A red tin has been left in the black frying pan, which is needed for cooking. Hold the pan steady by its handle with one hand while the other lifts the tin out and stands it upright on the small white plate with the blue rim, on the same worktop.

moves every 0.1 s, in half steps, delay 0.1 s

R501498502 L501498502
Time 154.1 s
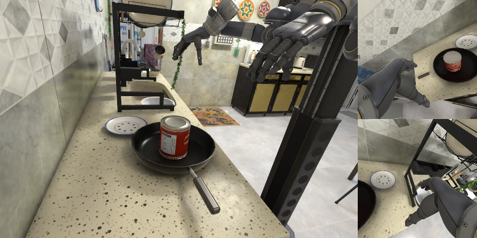C525 R510527453490599489408495539096t515488623i521606624m504606625r487607622l472604602e544490526 L555519358490599508590505544096t515512623i521394624m504394625r487393622l472396602e634509319

Rt500499499i500502499
Rt500492497i500509496m500505498r500503499
R504500502t499485492i500515491m500514492r500509495l499505497
Rt501480487i500522485m500516489r500515490l499511492
Rt501483486m500515487r500517488l498518484
Rt499490491m500509492l499514487
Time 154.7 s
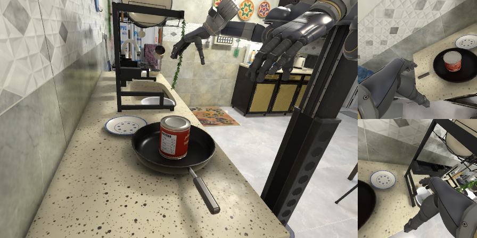C525 R510527453490599489408495539096t515474616i521619617m504618619r487615617l471609599e544490526 L555519358490599508590505544096t515512623i521394624m504394625r487393622l472396602e634508319

Rt500495495i500505495m500508493r500508494
Rt500498497r500506495l499504495
Rt500501500i500499500m500501500r500502498l500501499 Lt500499500i500501500m500501500r500501500
R502500493501496502500t500508507i500494505m500491508r500494505l502495505 L500504500t500491501i500509501m500509500r500509500l500507504
R500502482501488504500i500497503m500499502r500495504l501498503 L495512494498502501500t500489501i500513501m500512500r500512500l500509505
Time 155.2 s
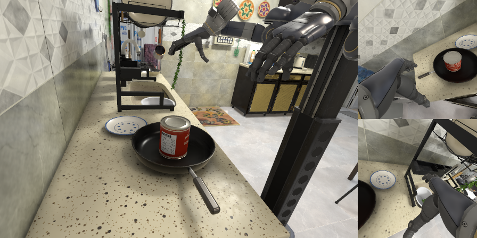C525 R510527453490599489408495539096t515464606i521629607m504629608r487630606l470623586e544490526 L555519358490599508590505544096t515512623i521395624m504394625r487393622l472396602e634508319

R499506462502478506500t500506504i500497502m500499500r500495504l501497503 L486524486495504504500t500485501i500514501m500512500r500512500l500509504
R501512442502472509500t500499499i500496503m500496503r500496503l501498502 L478538479494504505500t500487500i500512500m500512500r500512500l501510504
R499516423503468510500t500500501i500495504m500495504r500496503l501497503e484502462 L470550473492506506500t500487500i500512500m500512500r500512500l501508503
R497518412503466510500t500501501e482502450 L463560468489506506500t500494500i500509500m500512500r500512500l500510502
R498520406503466510500t500502502i500496503m500497502r500498501e482506447 L461566465489506506500t500494500i500505500m500505500r500505500l500506501
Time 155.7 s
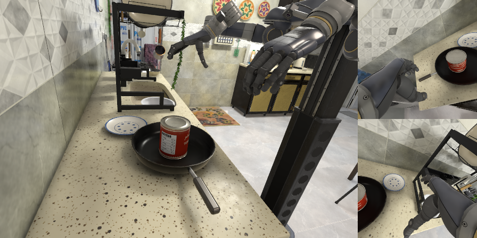C525 R510530440486598488402489518096t515470612i521622613m504622615r487622612l472617593e541491519 L549527353487599504591510540064t515493624i521415626m504412625r488412622l472409609e637516321

R499522408502466509500t500503502i500498502e485508445 L461566465491508508500t500499500i500501500m500499500r500503500l500505500
R497524409502466509500 L462568467491508508500t500491500i500504500m500501500r500501500
R497526409503464510500i500498501m500499501 L463568468489508509500t500498500i500501500m500502500e511536517
R496530410502464512500t500511504i500492503m500496501 L463570471489508509500t500493500i500504500m500504500e511534517
R496534413502466512500t500501500i500500499m500500501 L466572471488508507500t500502500i500498500m500502500e505536519
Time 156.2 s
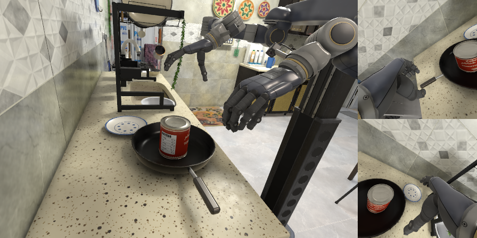C525 R509536413482597487403480485096t515474616i521619616m504619617r487620613l472616593e538493503 L538546343482598496593519532050t515484624i521421626m504418625r488419622l473417610e641527325

R495540416503466510500t500499499i500502499m500501500 L468574474489506506500e504536520
R493548420502466509500 L471576477491506508500i500498500e504536520
R492556434500466510500 L476572483491506508500t500502500e504534520
R495560453502466512500 L484564490492506506500
R496552473502470509500 L491548495494506505500
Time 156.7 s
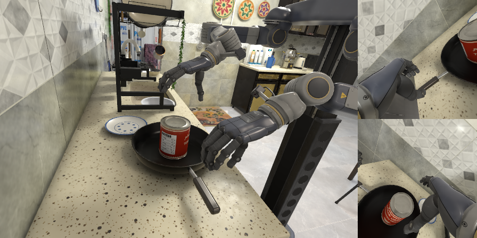C525 R507549390478596483416473454096t515475615i521619616m504619618r487620613l472616593e538500490 L529567335475596488593527523051t515486624i521420626m504420625r488419622l473417610e642537331

R495538488499478506500 L496534498495504504500
R497522500498486504500e501508507 L498518501
R500508503 L500504503498500501500
hold
L503498503
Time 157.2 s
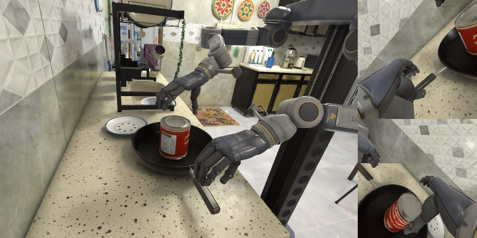C525 R506558385476595480428469439096t515475615i521619616m504619618r487620613l472616593e538504490 L527576334472595485593530519051t515486624i521420626m504420625r488419622l473417610e643541334

hold
hold
hold
R504498507 L503496503
hold
hold
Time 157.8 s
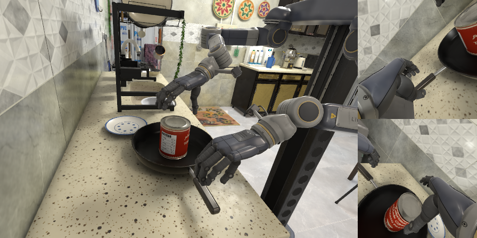C525 R506558386476595480427469439096t515475615i521619616m504619618r487620613l472616593e538504491 L527576334472595485593530519051t515486624i521420626m504420625r488419622l473417610e643541334

hold
R500510500 L497510500
R497524497 L492524496
R495540497 L489532496
R496548498501500502500 L489534496t500496500i500504500m500504500r500504500l500502500
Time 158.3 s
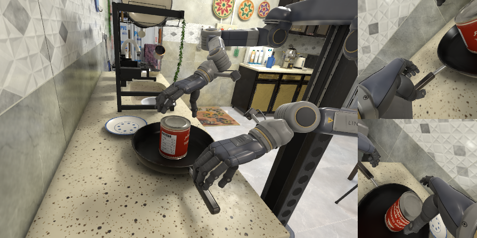C525 R505562385476595480427469439096t515475615i521619616m504619618r487620613l472616593e538506490 L525579333472595485593530519051t515486624i521420626m504420625r488419622l473417610e643542334

R497544500e505522491 L493532498t500488500i500512500m500512500r500512500l500510500
R500536500500500500500e504516489 L494524499t500488500i500512500m500512500r500512500l500510500
R503528503 L498512501t500489500i500513500m500512500r500512500l500510499
R503522503 Lt500490500i500506500m500506500r500505500l500510500
R503512503 Lt500497500i500506500m500505500r500505500l500505500
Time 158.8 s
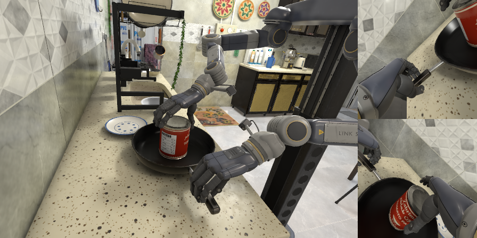C525 R505573384476595480427469439096t515475615i521619616m504619618r487620613l472616593e540512488 L524586332472595485593530519025t515474625i521434626m504434626r488432622l473429609e641544336

Lt500496499i500504499m500501500r500507500l500508500
Lt501485495i500511496m500504498
Rt500502502i500496503m500495503r500497503l500495504 Lt503474490i499515494m500506497
Rt500504503r500496503 Li499515495r500504498
Ri500495504m500495504r500495503l500495504 Lt502473490i499516495m500506498r500506498
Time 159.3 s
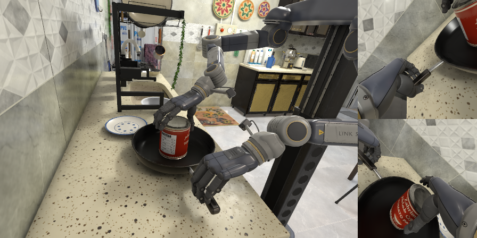C525 R505574384476595480427469439096t515476616i521617617m504617619r487619615l472614595e540514488 L524586332473595485593530520020t516471624i521436625m504437625r487438622l472438609e641544336

Rt500503502i500494503m500495503r500494503l500495504 Lt502473489i500517494m500506497
Rt500502501i500494504m500495503r500495503l500495504 Lt502474490r501505498
Rt500502501i500493504m500494503r500496503l500495503 Lt502475491i499516495
Rt500503501i500494503m500495503r500496503l500493504 Lt502476491i499515495m501505498
Rt500504502i500492503m500495502r500495503l500495503
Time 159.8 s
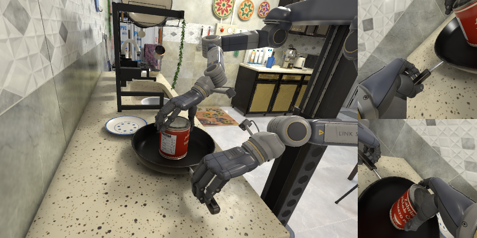C525 R505574384476595480427469439096t515481619i521609623m504609624r488611619l472606601e540513488 L524586332473595485593530519020t515471624i521436625m504437624r488438622l472438609e641544336

Rt500505503i500498501m500495501r500494502l500498501 Lt502478492i500514495r500504499
Rm500494500r500494501 Lm500504498
Rt500505502r500495500
Rt500500499m500495500r500495500l500501500
Rt500499499m500495500r500495500 Lt501478492
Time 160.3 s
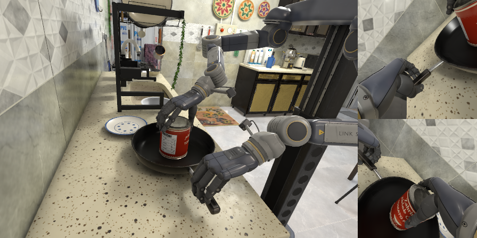C525 R505574384476595480427469439096t515485622i521607624m504601625r488603622l472603603e540514488 L524586332473595485593530520020t516471624i522436625m504436625r487438622l472438609e641544336

Rm500495500r500495500
Rm500499500r500495500l500498501 Lt501477492i499515495r501505498
Rt500512503i500493502m500498500r500499500l500494503
Rt500525505i500487504m500495501r500497500
Rt501534504i500483504m500491500r500496501
Rt500531504i499484504m500490500r500494501
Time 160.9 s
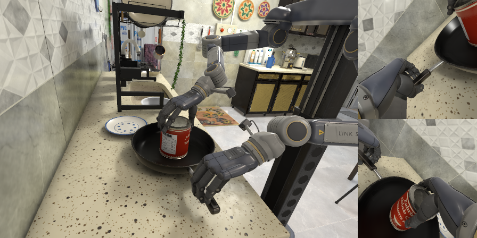C525 R505574384476595480427469439096t515486622i521604625m504599625r488598621l472599605e540513488 L524586332473595485593530520020t516471624i521436625m504437624r488438622l472438609e641544336

Ri499483504m500489500
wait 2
Rt499531503
R503498503
R500488503
R498476504498504501500
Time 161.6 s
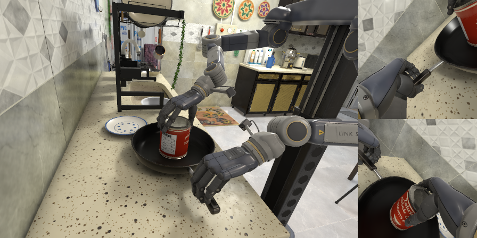C525 R505574384477595481427470439096t516488623i521604625m504598625r487598622l472598606e540513488 L524586332473595486593530520020t516471624i521436625m504437624r488438622l472438609e641544336

R492454506498506501500
R486434514500508503500e492462506
R467422530500510503500t497529503m501489500r502494501e490452513
R452424542498512501500e492460522
R438438551500512500500t496529503e495466525
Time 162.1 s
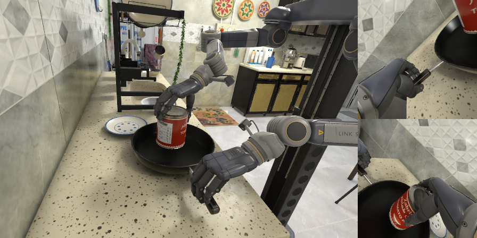C525 R500563387475595482423469443096t517488623i521604625m504598626r487598622l472598606e538507490 L523586332473595486593530519020t516471624i521436625m504437624r488438622l472438609e641544336

R429456556500512500500e496470524
R423468558501514502500t495529503r501495500e498480520
R423478558501514502500e500492516
R423490561498514501500e499496511
R423500561498514501500e499504506
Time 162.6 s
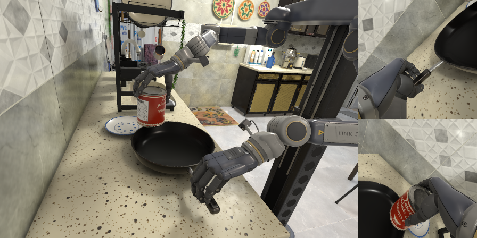C525 R479553401473595486417470453096t515488623i521604625m504599626r488598622l472598606e538501497 L523586332473595486593530520020t516471624i521436625m504437624r488438622l472438609e641544336

R425510560501512502500e501510502
R429520556501512502500e500514490
R443532550501512502500e500524484
R458534537500510500500e503524485
R475528523498508501500e502520483 Lm500504500
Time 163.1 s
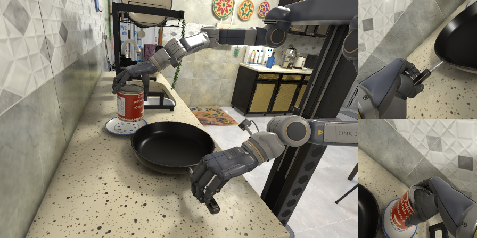C525 R458559416472595489412470464096t514488623i521604625m504599626r488598622l472598606e538504498 L523586332473595486593530520020t516471624i521436625m504437624r488438622l472438609e641544336

R490520513e499514483
R499506506501502502500
Rt499529503i498484504r501493501
Lt500479492i499514495m500503498
hold
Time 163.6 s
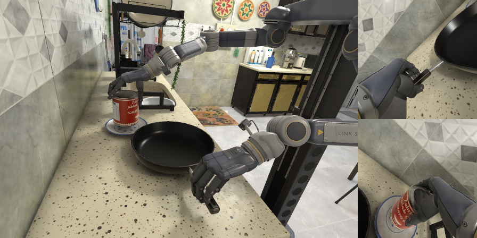C525 R453566419471595490410469468096t514488623i521604625m504599626r487598622l472598606e538507496 L523586332473595485593530519020t516471624i521436625m504437625r488438622l472438609e641544336

Lt500480494i499513496m500502499
R505492503
R507492502 Lt501478492i499514495m500503499
R508492504
hold
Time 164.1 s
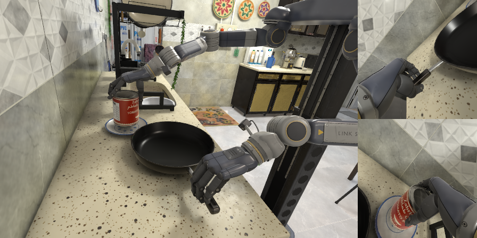C525 R454565419471595490410469468096t515488623i521605625m504598626r487598622l472598606e538507496 L523586332473595485593530520020t515471624i521436625m504437625r488438622l472438609e641544336

hold
Rt497528503r502494501 Lt501476492i500515495m501504499
hold
R506498501
R507510502
R505520503r501495500 Lt501477492m500503499
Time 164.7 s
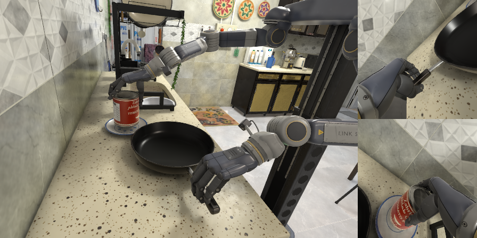C525 R454566419471595490411469468096t515488623i521605625m504598626r488598622l472598606e538507496 L523586332473595485593530520020t515471624i521436625m505437625r488438622l472438609e641544336

R504522505
R505518503 Lt500478493i499514496
R505512503 Lt500479493
R505504503
R507498502
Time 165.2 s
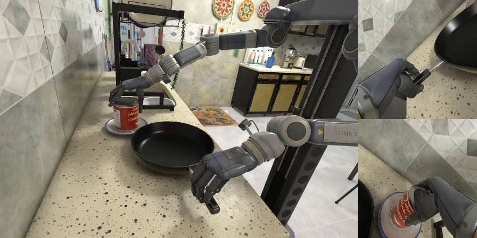C525 R454573419471595490410469468096t515488623i521605625m504598626r487598622l472598606e539512494 L523586332473595485593530520020t515471624i520436626m504437625r488438622l472438609e641544336

Lt500480494i500513496m500502499
hold
Lt500481494
R503502503t498514502i499492502m500495500r501497500
R503500503t501500500i500501500m500499500r500499500
R503496503t500498500i500501500m500502500r500502500l500502499
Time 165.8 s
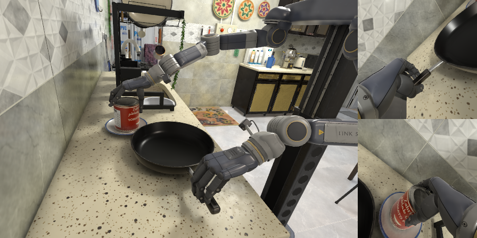C525 R454573419471595490410470468096t515487623i521606624m504599626r487598622l472598606e539512494 L524586332473595486593530520020t515471624i521436626m504436625r488438622l472438609e641544336

R503494503t500497499i500502499m500503500r500503500l500503498
R503486503t499498499i500505498m500504500r500504500l500505497 Lt500490497i500507498m500501499r500502499
R503478503t500496498i500508496m500510498r500510498l500510494 Lt501500500i500500501m500500501r500501500
R505470503t500489493i500512492m500513494r500518492l499516489e498478507 Lt500501500i500498500m500498500r500498500l500498500
R511460504t500484490i500517487m500520488r501519489l498518486 Lt500502500i500497500m500497500r500497500l500497500
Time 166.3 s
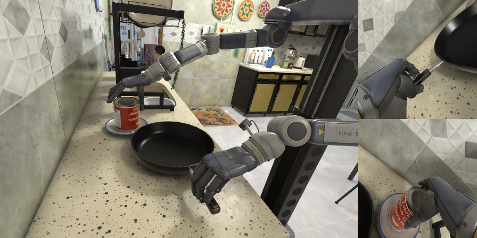C525 R454570419471595490411469468096t515482620i521612622m504606625r487606621l472606601e539511494 L524586332472595485593530520023t516473624i521435626m504436626r488438622l472438609e641544336

R519446508t498484488m500519486r501518487l498513488 L503492503t500503499i500496499m500496499r500496500l500495500
R532436510t500490491i500510491l499507493 L505482503t500508500i500492500m500492500r500490500l500488500
R543436514i500505495m500509493r500509493l499506493 L512468505t500515500i500485499m500486500r500488500l500481500e502486490
R553442514t501498497 L519452510t500521501i500479500m500478501r500481500l498476499e507482486
R560450516 L524440514t500522501i500476500m500474500r500477501l499477496e511480485
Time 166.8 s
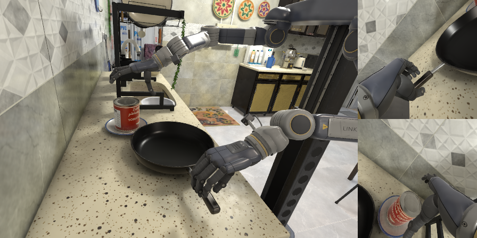C525 R462554421471595490411469468096t515464607i521629608m504629609r488629606l469624585e538502503 L525581333472595485593530519046t516484624i521422626m504424625r488426622l472421610e642543335

R564460517 L531430516t500524499i500476499m500478501r500475500l500480493e516478484
R557472515 L537428519i500484498m500482499r500481499l501487494e519476485
R540482511 L539430522t500510498r500489499e517476486
R524490507 L535442520r500493499e514480489
R511496504 L526460515l500498499e511484491
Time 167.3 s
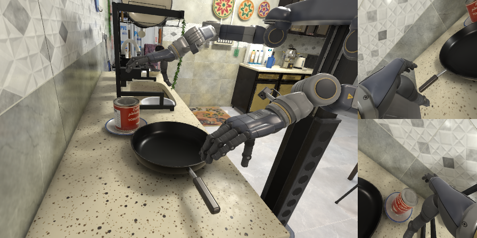C525 R475546424471595490411469468096t515463606i521630607m504630608r488630605l469625583e539496513 L534563338472595485593531519096t515511623i521397625m504394625r487396622l472397603e648538332

L516476507
R501500502 L508490504
hold
Ll500501501
L503498503
Ll501500500
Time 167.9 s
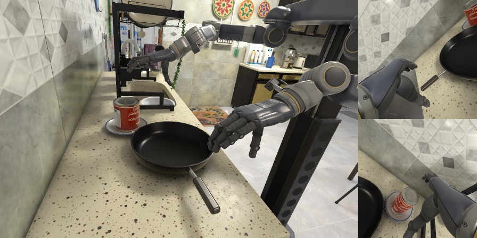C525 R476546425471595490410469468096t515463606i521630607m504630608r488630605l469625583e540496513 L537559339472595485593530519096t515512623i521398625m504393625r487393621l472395602e650535331

hold
R501498502 Ll500499500
R500500500
hold
hold
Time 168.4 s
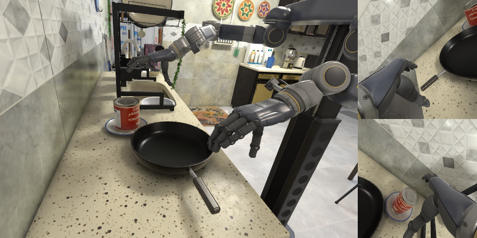C525 R476546424471595490410469468096t515463606i521630607m504630608r488630605l469625583e540496513 L537559339472595485593530519096t515512623i521398625m504393625r487393621l472396602e650535331

R503498503
hold
hold
hold
hold
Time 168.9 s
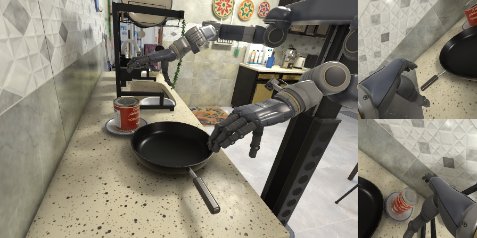C525 R476546424471595490410469468096t515463606i521630607m504630608r488630605l469625583e540496513 L537559339472595485593530519096t515512623i521398625m504393625r487393621l472395602e650535331

hold
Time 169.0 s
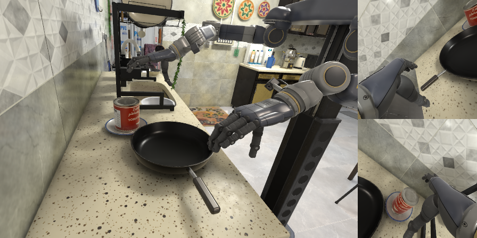C525 R476546424471595490410469468096t515463606i521630607m504630608r488630605l469625583e540496513 L537559339472595485593530519096t515512623i521398625m504393625r487393621l472395602e650535331

hold
hold
hold
hold
hold
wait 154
done
